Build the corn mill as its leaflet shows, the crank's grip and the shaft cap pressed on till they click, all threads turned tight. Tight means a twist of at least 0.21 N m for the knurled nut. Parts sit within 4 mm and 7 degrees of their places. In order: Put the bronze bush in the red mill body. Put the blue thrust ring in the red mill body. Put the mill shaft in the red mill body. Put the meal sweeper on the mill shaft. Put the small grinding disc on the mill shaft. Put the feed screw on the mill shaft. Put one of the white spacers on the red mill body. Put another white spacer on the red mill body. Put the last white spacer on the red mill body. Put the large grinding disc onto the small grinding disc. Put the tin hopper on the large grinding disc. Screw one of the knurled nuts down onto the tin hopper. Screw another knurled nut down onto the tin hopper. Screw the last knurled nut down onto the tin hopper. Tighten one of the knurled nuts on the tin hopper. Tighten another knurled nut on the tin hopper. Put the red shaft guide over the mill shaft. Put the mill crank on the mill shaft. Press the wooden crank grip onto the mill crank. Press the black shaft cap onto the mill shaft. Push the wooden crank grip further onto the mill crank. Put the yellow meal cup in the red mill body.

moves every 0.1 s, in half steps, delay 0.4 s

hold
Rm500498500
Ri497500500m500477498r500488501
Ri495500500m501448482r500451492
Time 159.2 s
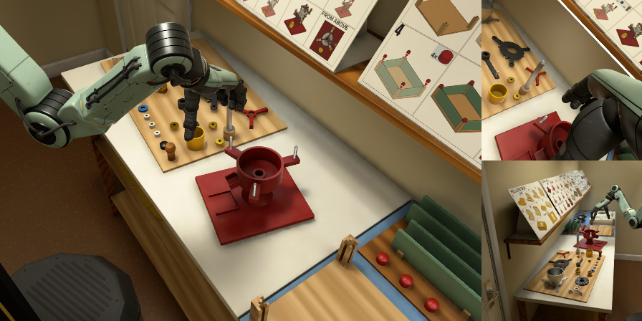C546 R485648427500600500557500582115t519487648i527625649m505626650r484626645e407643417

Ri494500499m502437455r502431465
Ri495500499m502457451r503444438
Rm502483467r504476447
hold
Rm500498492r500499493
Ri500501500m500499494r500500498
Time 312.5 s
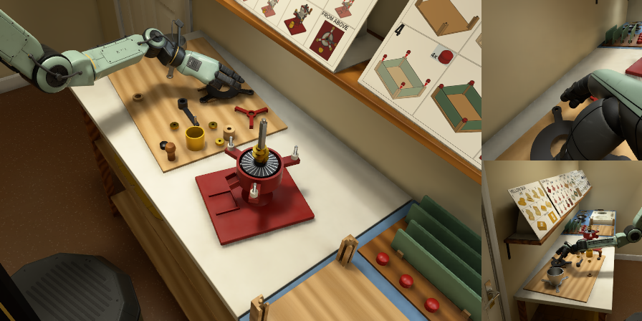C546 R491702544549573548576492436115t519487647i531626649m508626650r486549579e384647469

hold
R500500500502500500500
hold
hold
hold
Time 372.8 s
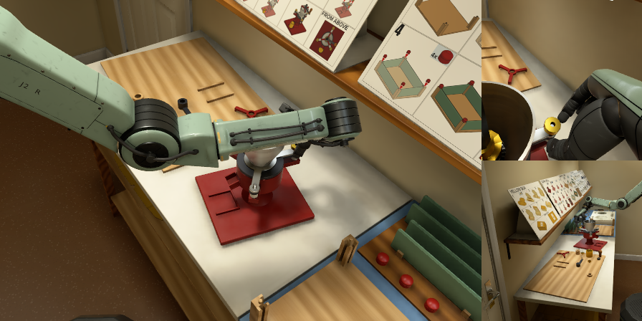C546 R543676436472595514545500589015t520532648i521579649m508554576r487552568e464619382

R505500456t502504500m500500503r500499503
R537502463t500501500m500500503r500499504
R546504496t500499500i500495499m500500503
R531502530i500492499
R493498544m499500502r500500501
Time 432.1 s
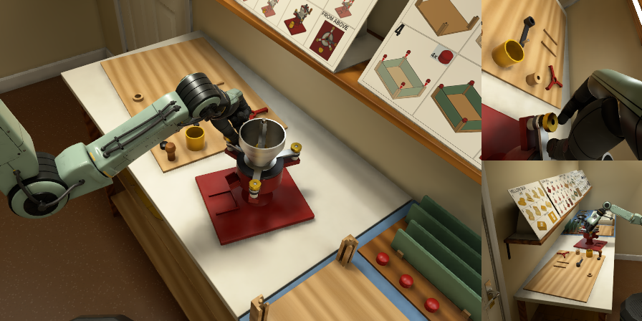C546 R501676447547588501498500600015t518532649i520579650m508552589r487549580e407649377

R495500448t503508499
R522502467t500502500
R541500501t499499500
R553500501
R555502490
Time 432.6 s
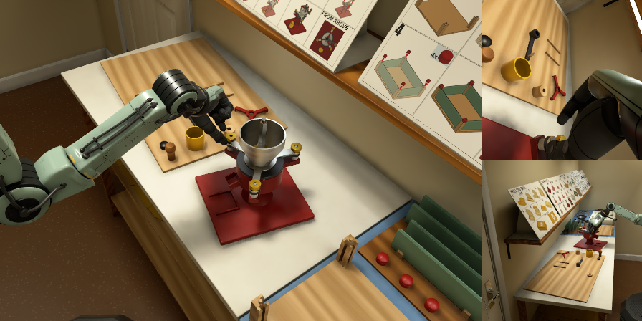C546 R491676443547588501498500600014t520533648i520579650m508552589r487549580e398650372

R535502519i500494498
R507498552i500495499
R477498534i500499500
R455498501
R447500499i500501500
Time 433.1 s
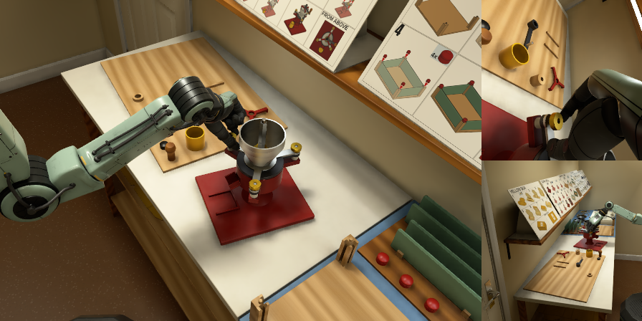C546 R502677441547588501498500600015t520533648i520581650m508552589r487549580e407649376

R449500509
R469500480t504508499
R495500448t503508499
R522502467t501502500
R541500501t500499500
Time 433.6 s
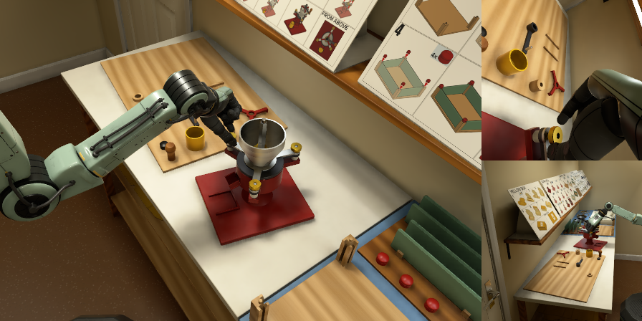C546 R493677447547588501498500600019t518528649i521580650m508552589r487549580e401650374

R553500501t499498500
R555502490i499496500
R535502519i500493499
R505498554
R475498534i500499500
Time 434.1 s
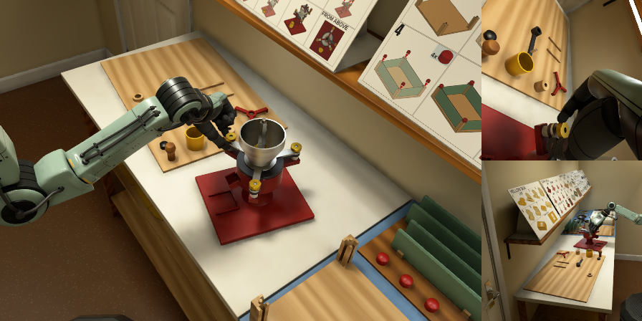C546 R498676441547588501497500600017t520533648i520585651m508552589r487549580e403650374

R459498499i500501500
R469500488
Rt503504500
Rt504505500
Rt503505500
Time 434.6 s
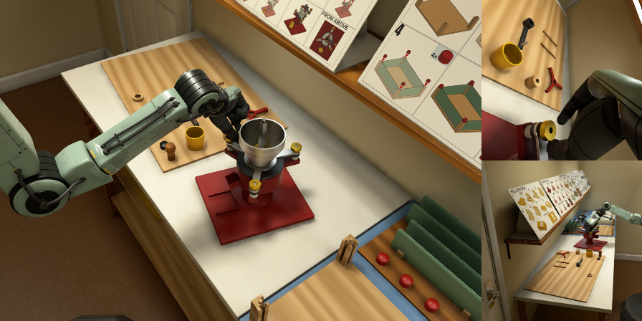C546 R500677446547588500498501600017t517530649i520579650m508552589r487549580e405649376

R495500505t503506499
R476498511t503507499
R460498515t503508499
R470498482t503510499
R495500448t501509499
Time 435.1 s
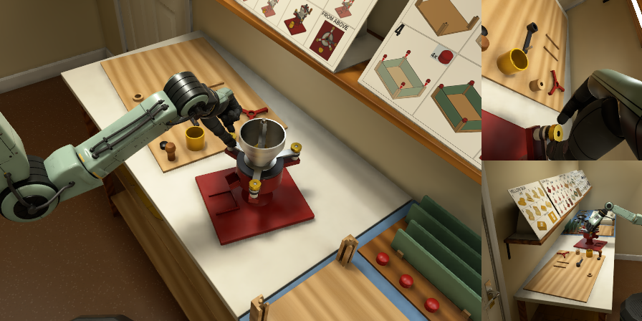C546 R497677445547588501498500600018t519529649i521580650m508552589r487549580e403650375

R521502465t499500500
R541500499t498496500
R553500501
R558502492t499497500i499496499
R537502519i499492499
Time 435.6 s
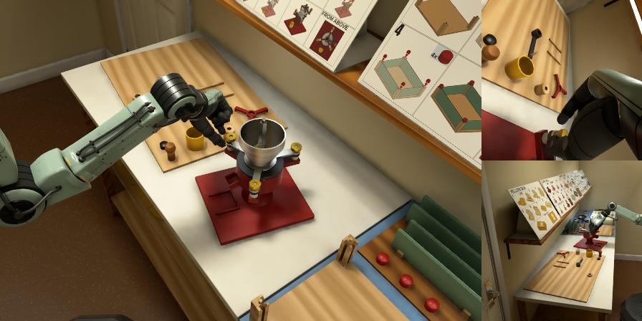C546 R492676440547588501498500600010t522537648i521580650m508552589r487549580e399650372

R507498552i500494499
R475498534i500499500
R455498501
R447500499
R449500509t503504500
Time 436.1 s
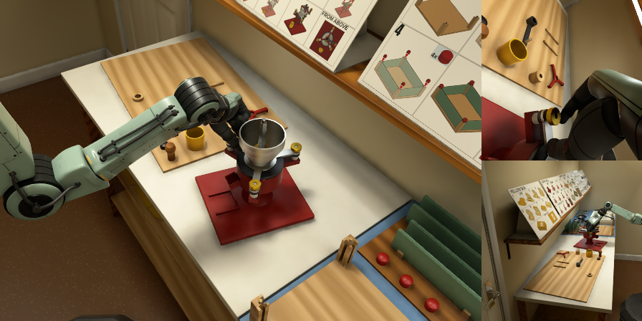C546 R503677446547588501498500600014t520533649i520579650m508552589r487549580e408649377

R469500480t503507499i500501500
R495500448t502506499
R522502467t500501500
R543500501
R553500501
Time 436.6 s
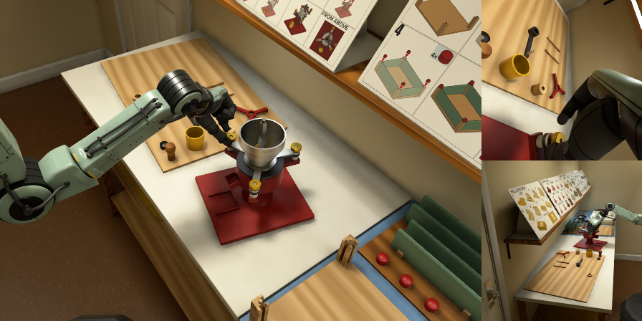C546 R492676444547588501498500600015t520532649i520579650m508552589r487549580e399650373

R558502492i499496500
R535502519i500492499
R507498552
R475498534i500499500
R455498501i500501500
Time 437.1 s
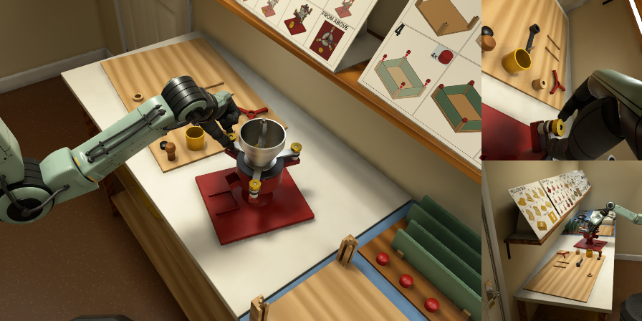C546 R500676441547588501497500600017t520533649i520585651m508552589r487549580e405649375

R449500499
R450500507
R469500480t505507499
R493500448t503507498
R520502467t501502499
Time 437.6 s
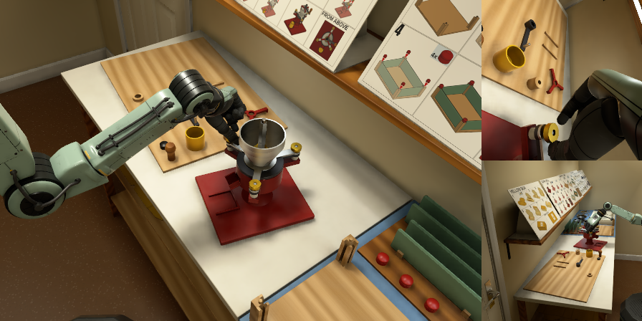C546 R496677446547588501498500600020t516527650i521579650m508552589r487549580e403650375

R541500501t499499500
R555500500
R558502492
R535502519i499493499
R507498552i500495499
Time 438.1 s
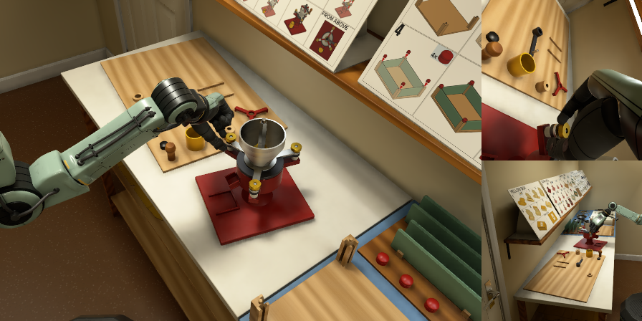C546 R494677441547588502497500600014t521534648i521581650m508552589r487549580e401650373

R475498534i500499500
R455498501
R449500499
R450500507t504504500
R467500478t505508500
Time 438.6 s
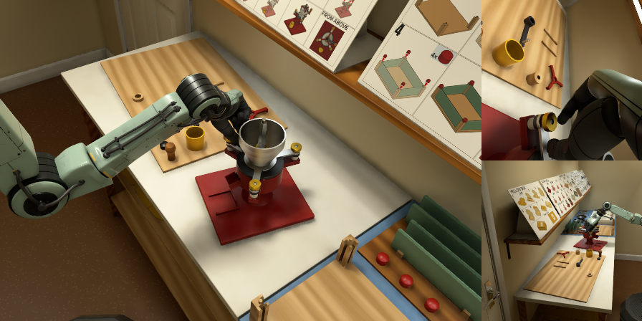C546 R502677447547588501498500600014t520533648i520579650m508552589r487549580e407649377

R493500448t503507499
R522502467t500501500
R543500501t499499500
R555500500
R558502492
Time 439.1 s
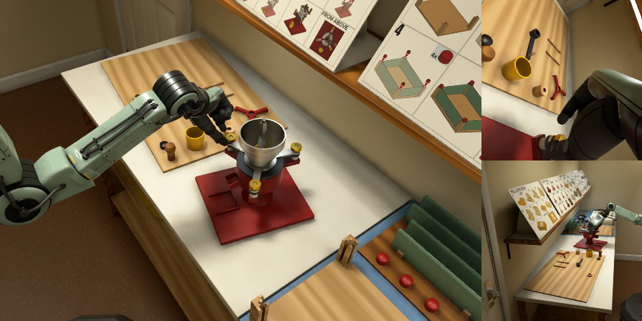C546 R491677443547588501498500600014t520533649i520580650m508552589r487549580e398650372

R535502519i500493499
R505498552i500495499
R475498534i500499500
R458500503
R451500500
